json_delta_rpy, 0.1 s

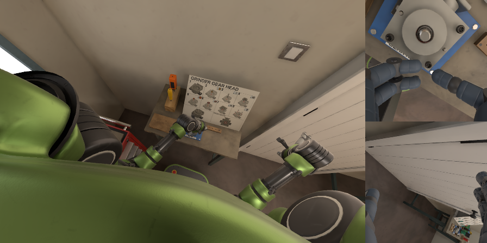R 436 -433 242, 66 -39 -64, 55 -33 77, 126, tips 0 -75 146, 12 74 147, -12 74 147. L 399 38 66, 4 -1 -100, 58 -82 2, 12, tips 0 15 130, 12 -14 130, -12 -14 130. Base. Head 20 66. Camera 88 20 918, 38 14 -91, 34 -94 0

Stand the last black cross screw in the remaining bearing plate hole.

{"left": {"position": {"x": 1.2, "y": -1.3, "z": 6.0}, "grip": 0.10}}
